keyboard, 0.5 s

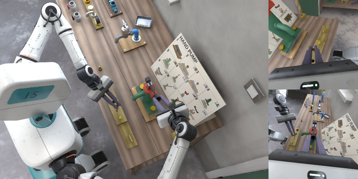R 120 1103 389, -31 64 70, 92 -1 40, 22. L -76 1288 421, 55 76 -36, -60 5 -80, 12. Base. Camera 1375, 1 93 37, 100 -1 0

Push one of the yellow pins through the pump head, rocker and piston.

R> f2 x10 L> d26 r34 w42 i11 e5 l14 x12
